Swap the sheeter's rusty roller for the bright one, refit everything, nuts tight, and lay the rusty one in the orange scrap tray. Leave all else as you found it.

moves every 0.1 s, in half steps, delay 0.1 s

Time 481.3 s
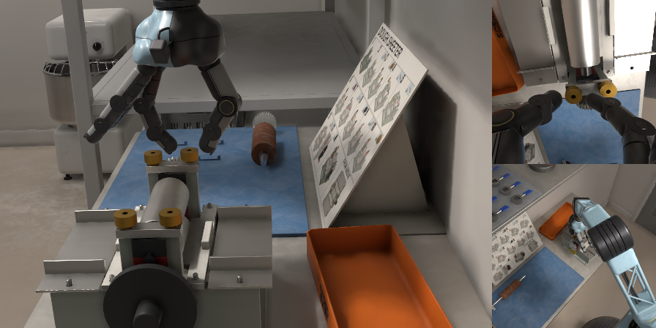C520 R476573480500600500401500515031t500472675i530623659m500526678r470625657e409436546

R503498500499402498500
R500498500500402500500r500502498
R500498500500402500500
R500500500499402498500
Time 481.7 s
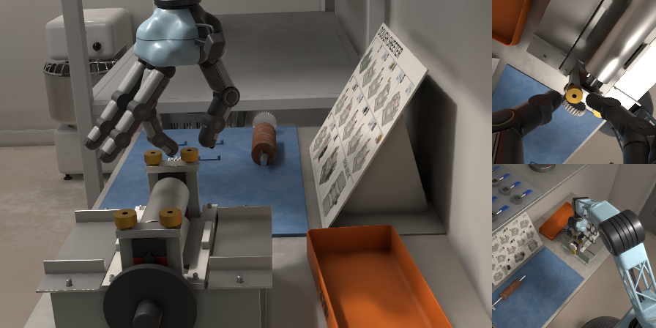C520 R476573480499600500416499445031t500472675i530623659m500526678r470623659e405433538

R499500498499402498500
R499500498500402500500
R500498500500402500500
R500498500500402500500
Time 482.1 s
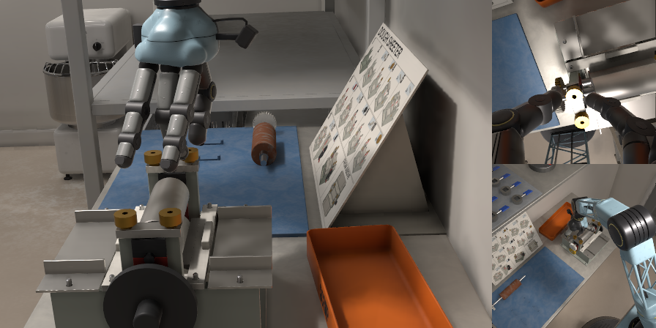C520 R476573480500600499474499403031t500472675i530623659m500526678r470623659e401431530

R498498501500402500500
R500500500500402500500
R500500500502402499500
R500500500502402499500
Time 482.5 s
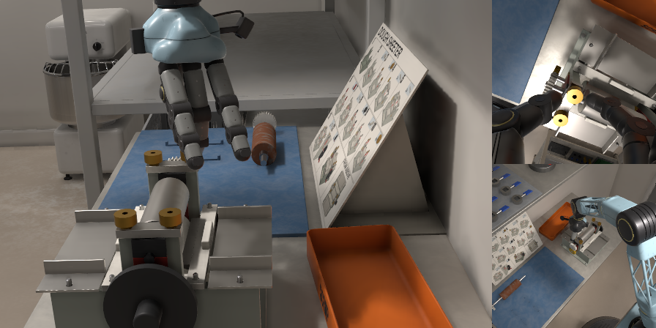C520 R476573480500600499545500411031t500472675i530623659m500526678r470623659e398430522

R499498498500402500500
R500498500500402500500
R500500500500402500500
R500500500500402500500
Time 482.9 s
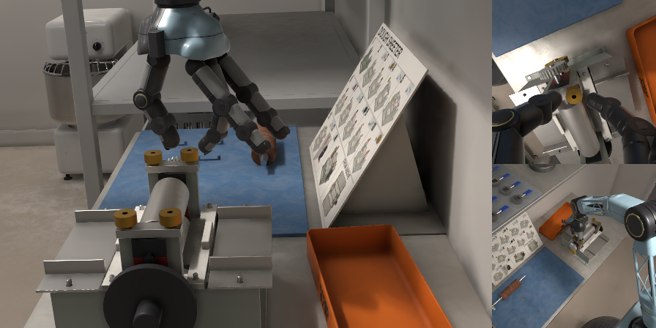C520 R476573480500600500593500463031t500472675i530623659m500526678r470623659e394430515

R500500500499402498500e479502458
R500498500499402498500
R499500498500402500500
R500500500500402500500
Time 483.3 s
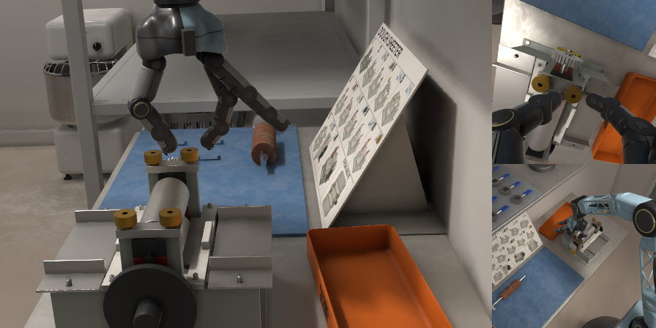C520 R476573480500600499594500534031t500472675i530623659m500526678r470623659e391430506

R500502500500402500500
R499506498500402500500
R500510500500408500500
R500514500500424500500
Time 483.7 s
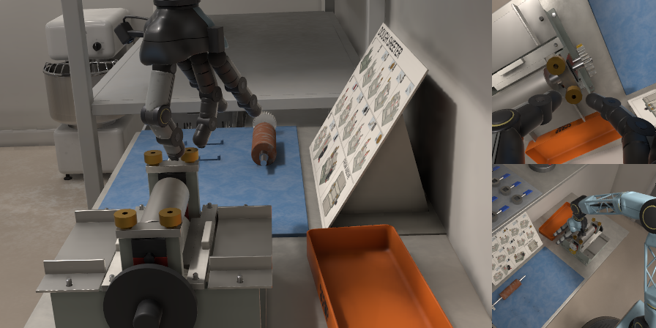C520 R476574480500600500547500588031t500472675i530623659m500526678r470623659e388432498

R498512501500446500500t500501501i500502498m500497500r500502498
R500508500500474500500t500504501m500494500
hold
Rt500505500m500494500
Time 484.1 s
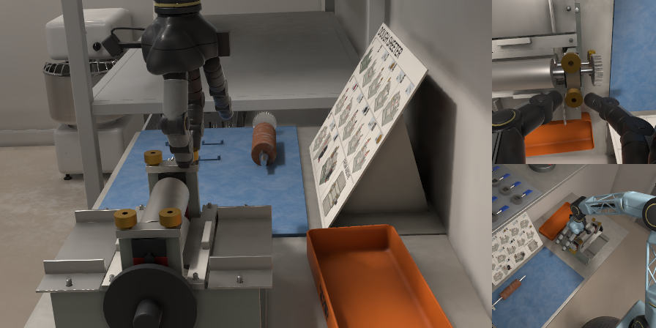C520 R476576480500600500516500599026t500473676i530622659m500523678r470622660e387434493

Rt500506500m500494500
Rt500503499m500496499
Rt500509496i500500499m500486494r500501499
Rt500516493i500497503m500475488r500497503
R500500500500512500500t500519492i500493505m500470486r500493505
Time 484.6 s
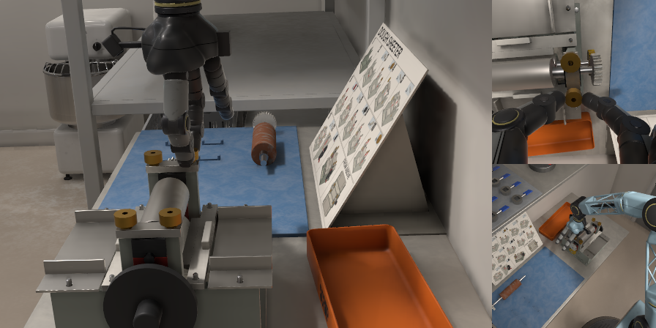C520 R476576480500600500517500599020t500477676i530620661m500520678r470621660e387434493

R498500501500550500500i500493506r500491507
R498498501500584500500t500519493i500493505r500492506
R498498501500600500500i500492505r500492505
R500500500500602500500i500492505r500493505
